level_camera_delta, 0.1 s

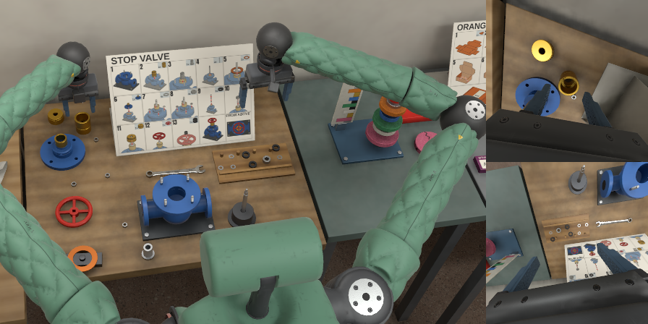R 187 1365 1272, 0 100 0, -96 0 -29, 110. L -327 1565 1370, 0 100 0, 96 0 29, 62. Base. Camera 2437, 8 79 61, 100 -10 0

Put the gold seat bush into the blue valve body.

R500500500500500500500 L499504501500500500500 B500500500
